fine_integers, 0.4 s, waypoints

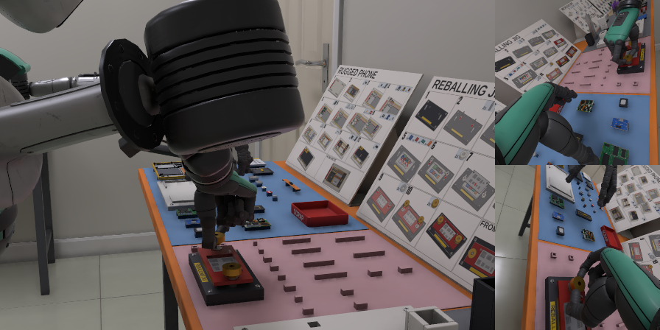R 440 78 35, 4 3 -100, 51 86 5, 10, tips 18 30 106, 18 64 108, 7 45 62, -10 42 56, -22 42 50. L 478 321 89, 0 -30 -96, -63 75 -23, 96, tips 15 12 123, 21 -106 124, 4 -106 125, -13 -107 122, -28 -104 102. Base. Camera 276 -734 335, 24 95 -21, 97 -25 0
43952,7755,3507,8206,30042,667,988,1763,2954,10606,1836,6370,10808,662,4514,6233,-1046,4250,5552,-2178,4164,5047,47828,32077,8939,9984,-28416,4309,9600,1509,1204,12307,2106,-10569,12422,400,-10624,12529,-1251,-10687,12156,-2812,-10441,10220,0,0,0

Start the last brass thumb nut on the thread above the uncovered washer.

43962,7773,3093,9635,29598,584,0,1742,3380,10335,1864,5529,10458,665,4437,6284,-1071,4278,5519,-2114,4120,5078,47815,32063,8952,9982,-28416,4309,9600,1509,1204,12307,2106,-10569,12422,400,-10624,12529,-1251,-10687,12156,-2812,-10441,10220,2,11,2
